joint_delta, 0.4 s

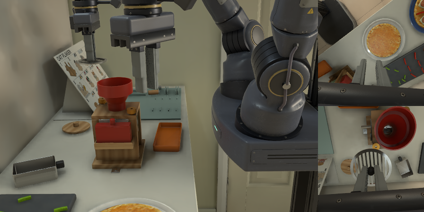R joints -39 46 -20 64 -4 80 24, 528 -2 1127, 0 0 -100, -3 100 0, 12. L joints -3 -4 -14 106 -22 75 -45, 341 349 1142, 0 0 -100, 64 77 0, 19. Torso joints 579. Base. Camera 288 909 1304, 5 -94 -34, -100 -4 -4

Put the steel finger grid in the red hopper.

R405470496557513503588497 L500501500501500498500500 B500500500
